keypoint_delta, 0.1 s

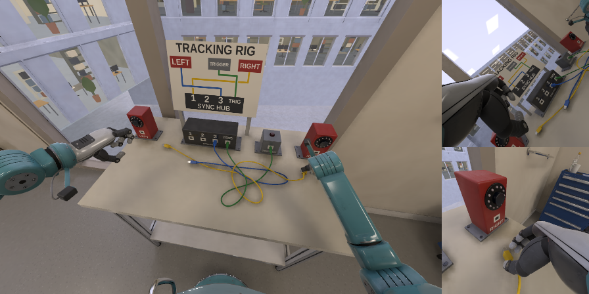R 358 528 376, -18 87 46, 98 17 7, 28, tips 15 26 124, 24 68 125, 6 68 125. L -291 353 337, 24 82 52, -50 56 -66, 16, tips 17 -25 107, 17 -68 108, 6 -43 74. Base. Head 0 46. Camera 571, 0 72 69, 100 0 0

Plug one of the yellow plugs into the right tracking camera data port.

R500493508496504490504511477t500500500i500500500m500500500 L500500500498502497502497503t500500500i500500500m500500499
